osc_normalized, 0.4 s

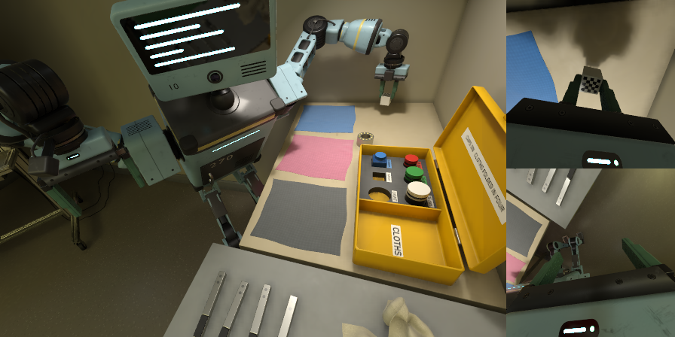R 359 -346 1111, 0 0 -100, 0 -100 0, 110. L 209 700 896, 0 0 -100, 93 38 0, 34. Base. Camera 808 -224 1397, -72 30 -63, 50 85 -16

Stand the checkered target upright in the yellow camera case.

[0.000, 0.000, 0.000, 0.000, 0.000, 0.000, -1.00, 0.249, -0.368, 0.129, -0.004, 0.004, -0.267, 1.00, 0.000, 0.000, 0.000]
